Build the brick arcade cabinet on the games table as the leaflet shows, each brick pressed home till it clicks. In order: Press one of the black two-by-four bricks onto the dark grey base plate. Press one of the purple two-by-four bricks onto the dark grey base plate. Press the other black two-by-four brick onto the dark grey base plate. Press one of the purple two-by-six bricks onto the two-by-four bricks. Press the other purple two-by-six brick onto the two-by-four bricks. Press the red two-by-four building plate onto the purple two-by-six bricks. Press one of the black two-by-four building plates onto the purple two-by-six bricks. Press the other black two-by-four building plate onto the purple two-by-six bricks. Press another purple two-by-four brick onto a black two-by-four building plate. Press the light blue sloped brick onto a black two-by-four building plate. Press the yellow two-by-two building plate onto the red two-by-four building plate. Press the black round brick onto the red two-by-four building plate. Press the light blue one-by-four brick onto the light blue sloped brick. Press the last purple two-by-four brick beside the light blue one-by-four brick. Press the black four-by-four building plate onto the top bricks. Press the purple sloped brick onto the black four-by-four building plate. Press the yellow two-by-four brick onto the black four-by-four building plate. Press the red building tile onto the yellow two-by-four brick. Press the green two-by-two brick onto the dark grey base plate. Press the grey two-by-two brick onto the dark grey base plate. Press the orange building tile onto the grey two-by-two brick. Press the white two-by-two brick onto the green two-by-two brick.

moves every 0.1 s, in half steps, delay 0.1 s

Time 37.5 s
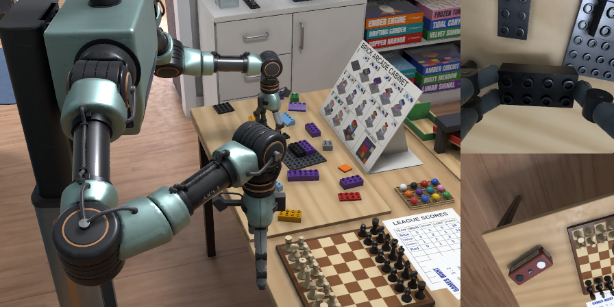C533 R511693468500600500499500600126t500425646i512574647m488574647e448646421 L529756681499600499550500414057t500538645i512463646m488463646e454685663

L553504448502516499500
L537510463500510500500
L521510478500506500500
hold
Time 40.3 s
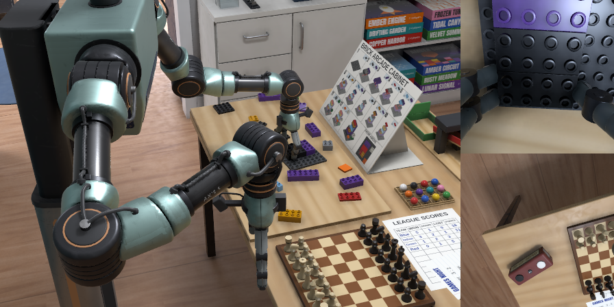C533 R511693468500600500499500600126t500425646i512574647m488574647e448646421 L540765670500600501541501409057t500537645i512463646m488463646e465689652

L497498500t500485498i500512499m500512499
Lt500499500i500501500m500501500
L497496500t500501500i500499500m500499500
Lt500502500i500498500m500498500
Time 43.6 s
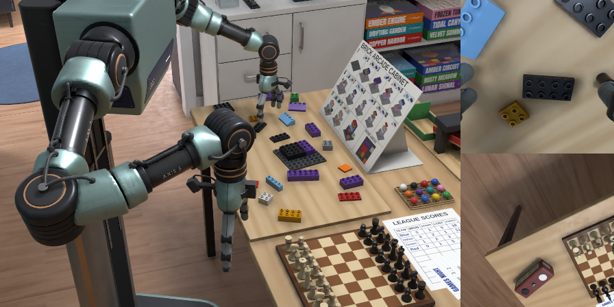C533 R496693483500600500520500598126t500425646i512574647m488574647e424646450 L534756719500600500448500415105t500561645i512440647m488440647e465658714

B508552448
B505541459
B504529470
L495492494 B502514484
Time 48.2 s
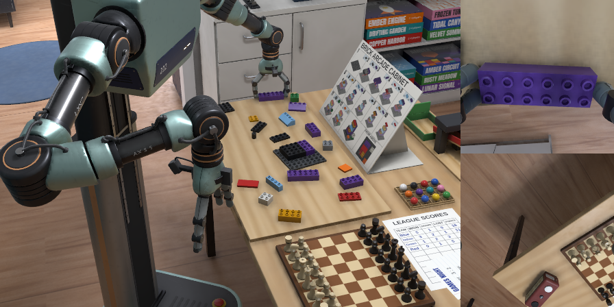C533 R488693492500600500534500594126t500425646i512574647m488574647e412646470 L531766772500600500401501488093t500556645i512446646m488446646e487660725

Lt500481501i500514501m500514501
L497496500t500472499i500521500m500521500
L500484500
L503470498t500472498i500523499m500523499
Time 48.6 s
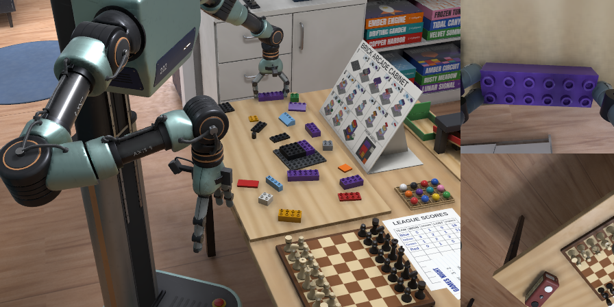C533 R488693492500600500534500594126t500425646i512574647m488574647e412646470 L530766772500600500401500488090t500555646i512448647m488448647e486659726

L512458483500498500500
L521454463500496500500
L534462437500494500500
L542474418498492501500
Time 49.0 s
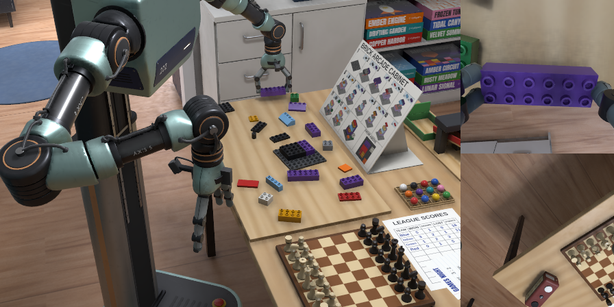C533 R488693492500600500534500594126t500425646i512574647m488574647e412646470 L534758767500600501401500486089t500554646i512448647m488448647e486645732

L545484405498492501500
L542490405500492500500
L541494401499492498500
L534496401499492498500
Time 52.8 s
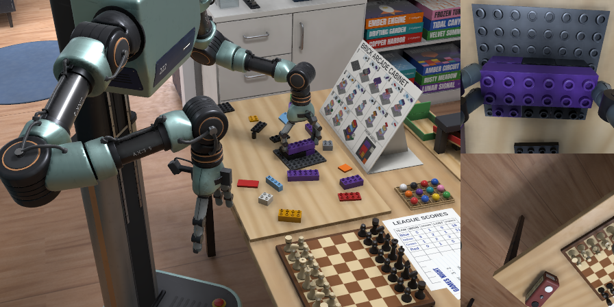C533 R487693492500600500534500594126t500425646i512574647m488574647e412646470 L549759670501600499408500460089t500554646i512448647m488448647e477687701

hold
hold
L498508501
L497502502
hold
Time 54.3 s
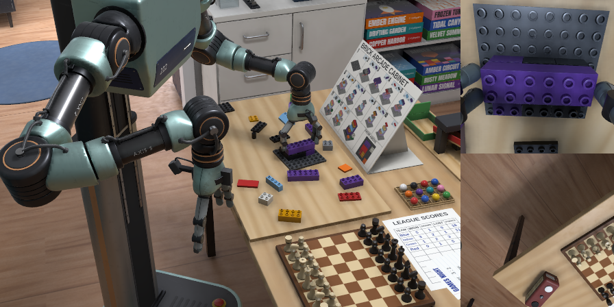C533 R488693492500600500534500594126t500425646i512574647m488574647e412646470 L549757670501600499409500460096t500558645i512445647m488445646e477686703

L497484502503500500500t500503500i500496500m500496500
L498492501t500501500
hold
hold
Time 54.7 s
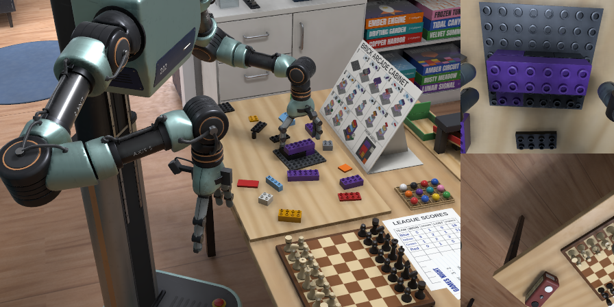C533 R488693492500600500534500594126t500425646i512574647m488574647e412646470 L549754670500600500409501460103t500561645i512441647m488441647e478685704

L498498501
Lt500494500i500504500m500504500
Lt500486500i500512500m500512500
Lm500512500
Li500512500m500512500
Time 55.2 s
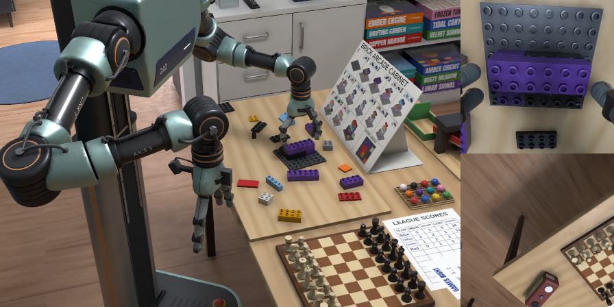C533 R488693492500600500534500594126t500425646i512574647m488574647e412646470 L549754670500600500408500460083t500550645i512450647m488450647e478685704

Lt500496500i500510500m500505500
Lt500497500i500505500m500505500
Lt500495500i500504500m500505500
Lt500502500i500503500m500503500
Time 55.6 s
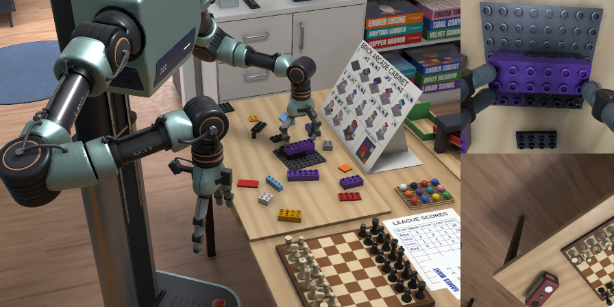C533 R488693492500600500534500594126t500425646i512574647m488574647e412646470 L549754670500600500408500460070t500545645i512458647m488457646e478685704

Lt500493500i500510499m500510499
Lt500498500i500501500m500501500
Lt500488499i500507499m500508499
Lt500499500i500496500m500497500
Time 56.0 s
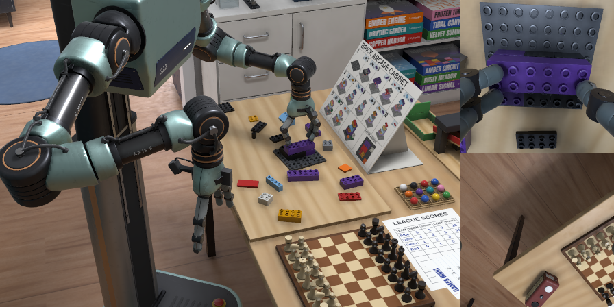C533 R488693492500600500534500594126t500425646i512574647m488574647e412646470 L549754670500600500408500460060t500540645i512463646m488463646e478685704

L497500500
L497510500m500496501
L498520501
L498526501
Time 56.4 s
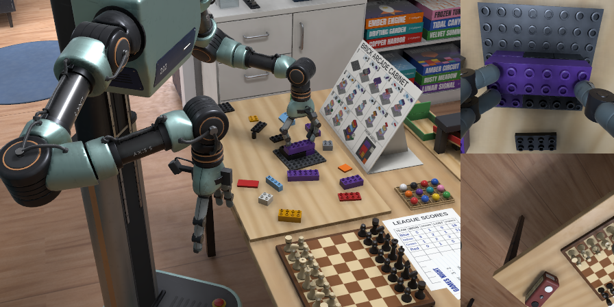C533 R488693492500600500534500594126t500425646i512574647m488574647e412646470 L549755670501600501409501460063t500541645i512461646m488461646e477686703

L498534501498500501500
L498536501i500499501m500499501
L498540501
L500540503495500509500
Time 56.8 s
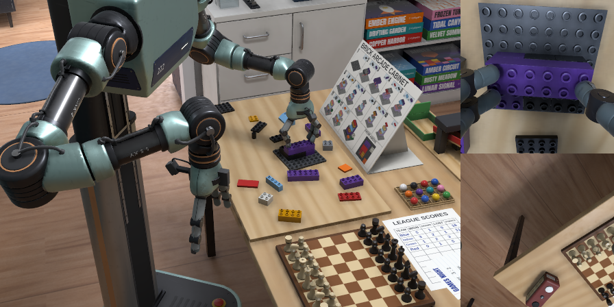C533 R486693492500600500534500594126t500425646i512574647m488574647e412646470 L549756670503600501409503459063t500541645i512461645m488461645e477687702

L500538503493500513500i500498502m500498502
L498540504494500515500t500500501
L497540502i500497503m500497503
L496540501498500504500i500496504
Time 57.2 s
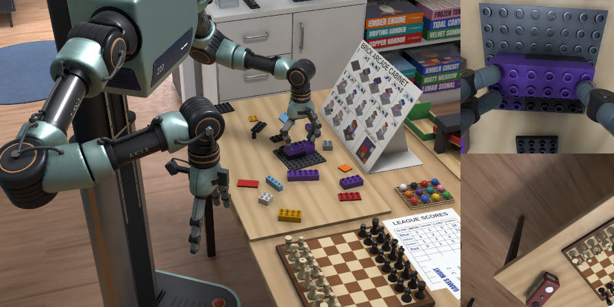C533 R486693492500600500534500594126t500425646i512574647m488574647e412646470 L549756670501600500409501459063t500542646i512462645m488462645e478687702

L493540501501500494500m500495504
L496540501502500496500t500498501i500495504
R508500504 L507504502
hold
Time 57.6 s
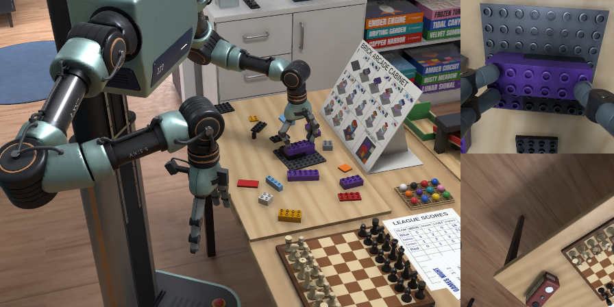C533 R486694492500600500534500594126t500425646i512574647m488574647e412646470 L548756670506600503409506459063t500539645i512459648m488458648e475687702

Li500499500m500500501
Li500502499m500503499
Lt500496500i500503498m500503498
Lm500503498
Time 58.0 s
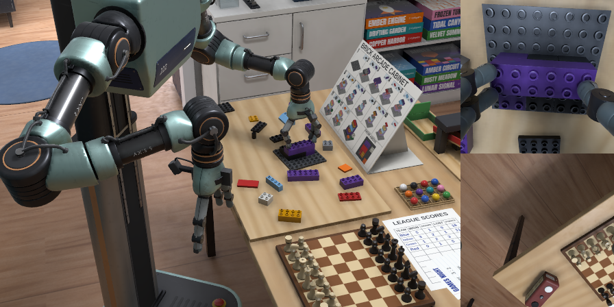C533 R487693492500600500534500594126t500425646i512574647m488574647e412646470 L550756670504600502409504460066t500543646i512459648m488459648e476687702

L501502502t500496500m500502498
Lt500496500
L500500503t500498500
L500498503t500494499i500503499m500503500
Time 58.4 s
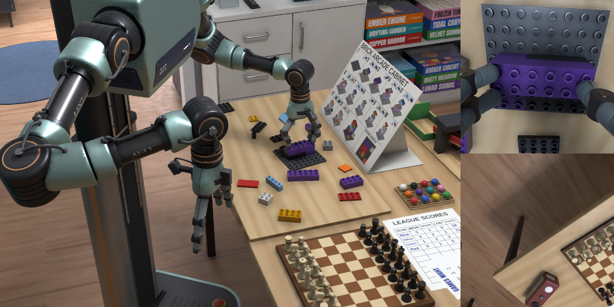C533 R488693492500600500534500594126t500425646i512574647m488574647e412646470 L549756670504600502409504460065t500543646i512460647m488461646e476686703

L500496503t500491499i500506499m500505500
L500492503t500498500i500500501m500499501
L498486501i500498501
L498486501i500497500
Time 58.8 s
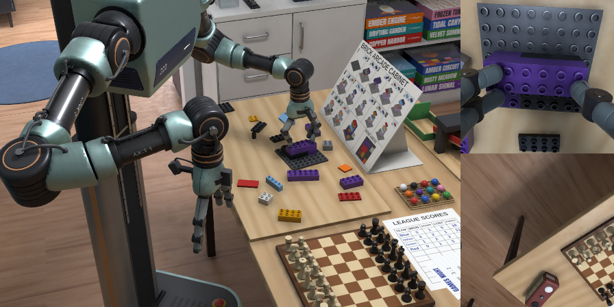C533 R488693492500600500534500594126t500425646i512574647m488574647e412646470 L550755670504600502409505459059t500539646i512462647m488462647e476686704

Lt500502500
hold
hold
L499498498t500501500m500499500
L499494496t500509500i500491500m500491500
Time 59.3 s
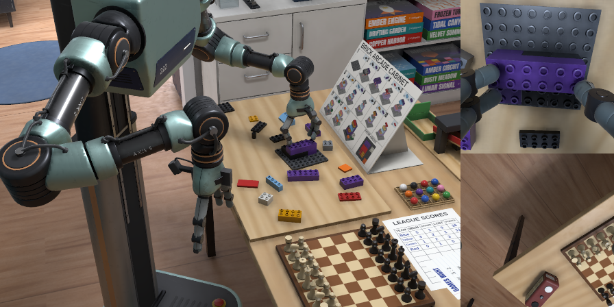C533 R488693492500600500534500594126t500425646i512574647m488574647e412646470 L550754670504600502409505459063t500541646i512460646m488461647e476685704

L498490488500502500500t500517500i500483500m500482500
L498492478500506500500t500518500i500481500m500480500
L499496467498512501500t500514500
L498502456498518501500i500493500
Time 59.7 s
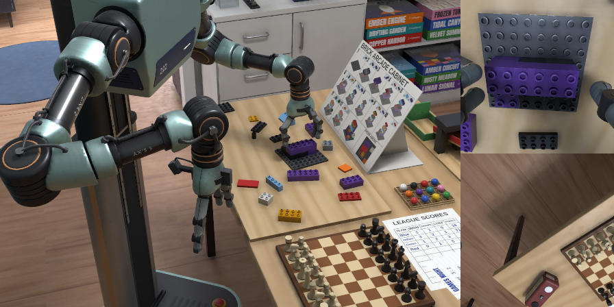C533 R488693492500600500534500594126t500425646i512574647m488574647e412646470 L550752666504600501407504463100t500559646i512442647m488442647e476688700

L497506448500520503500
L498510443500522503500
L498514440500524503500
L497516441500524503500
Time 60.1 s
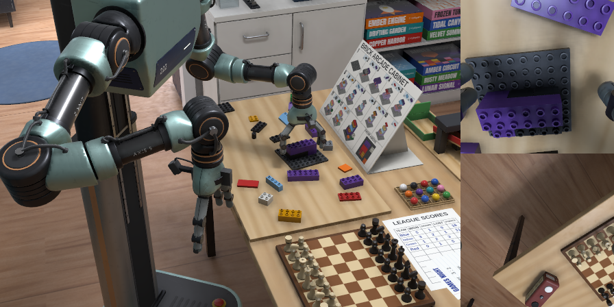C533 R488694492500600500534500594126t500425646i512574647m488574647e412646470 L549755654502600501402502479105t500562646i512439647m488440647e475696686

R498498501 L497514441500524503500
L497514451500522503500
L499510460498518501500
L498508468498512501500
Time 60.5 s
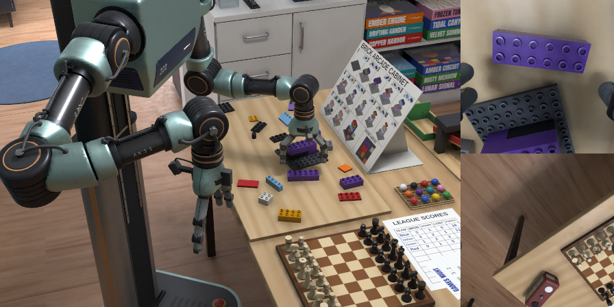C533 R488694492500600500534500594126t500425646i512574647m488574647e412646470 L549758643500600500400500495105t500562646i512439647m488440647e475700672

L498506478500508500500
L498502488500506500500
hold
hold
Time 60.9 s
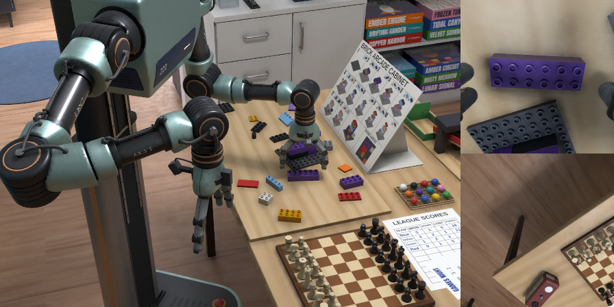C533 R488694492500600500534500594126t500425646i512574647m488574647e412646470 L549758639500600500400500499105t500562646i512439647m488440647e475700668

L500500503
L500504503
L500520503500498500500
L500534503
L497536502
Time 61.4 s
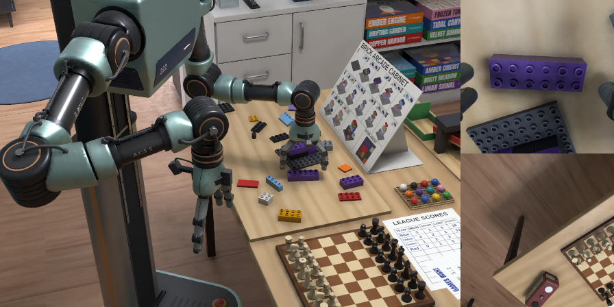C533 R488694492500600500534500594126t500425646i512574647m488574647e412646470 L549761640500600500400500498105t500562646i512439647m488440647e475701667

L498528501
L498516501
hold
hold
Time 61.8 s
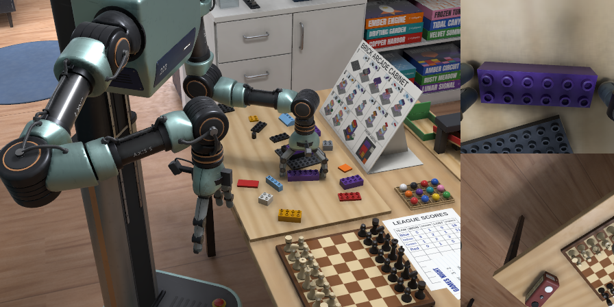C533 R488694492500600500534500594126t500425646i512574647m488574647e412646470 L549766640500600500400500498105t500562646i512439647m488440647e475701667

Lt500495500i500504500m500503500
Li500505500m500504500
Lm500504500
Lt500498500i500505500m500504500
Lt500498500i500505500m500504500
Li500505500m500504500
Lt500501500i500501500m500504500
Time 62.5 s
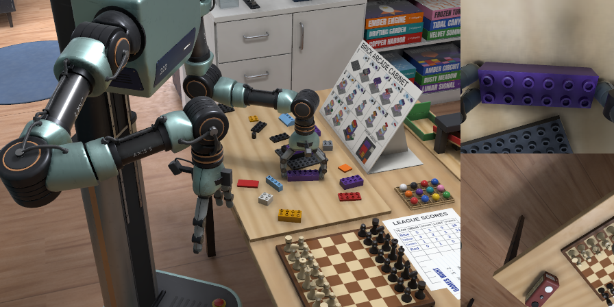C533 R488694492500600500534500594126t500425646i512574647m488574647e412646470 L549766640500600500400500498094t500557646i512446647m488445647e474701667

Lt500502500i500499500m500505500
Lt500495500i500504500m500503500
Lt500483500i500513500m500510500
Lt500472499i500520500m500517500
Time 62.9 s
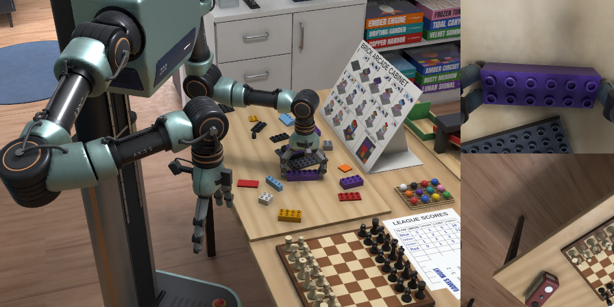C533 R488694492500600500534500594126t500425646i512574647m488574647e412646470 L549766640500600500400500498092t500557646i512447646m488448647e475701667

Lt500472499i500521500m500520500
L500496503t500471498i500524499m500522499
L498484504
L498470510m500522499
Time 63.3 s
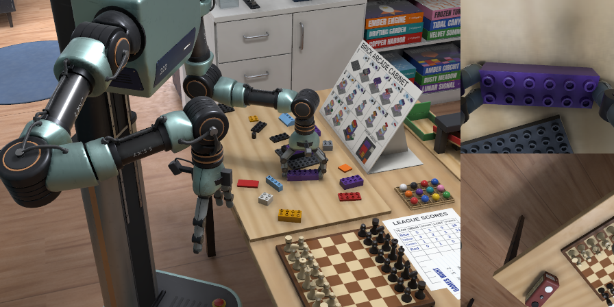C533 R488694492500600500534500594126t500425646i512574647m488574647e412646470 L549765640500600500400500498089t500555646i512448646m488448647e474701667

L497458528500492500500
L497452551500484500500
L498452574500476500500
L495454593500470500500
